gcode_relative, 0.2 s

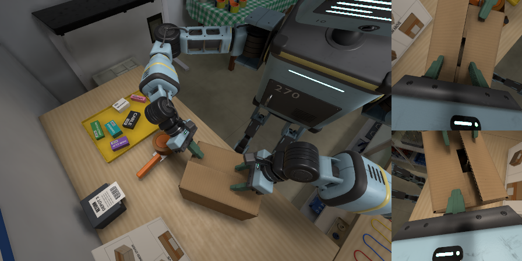R 495 -203 209, -1 72 -69, 97 18 18, 0. L 500 -56 229, 22 -46 -86, -96 -24 -12, 60. Base. Camera 709 -77 782, -43 -29 -85, -56 83 0

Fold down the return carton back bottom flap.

T1 G91 G1 X0.0 Y0.0 Z0.0 A0.0 B0.0 C0.0 S0.3
T2 G91 G1 X-3.0 Y-1.1 Z-8.3 A-0.6 B4.4 C0.1 S59.5
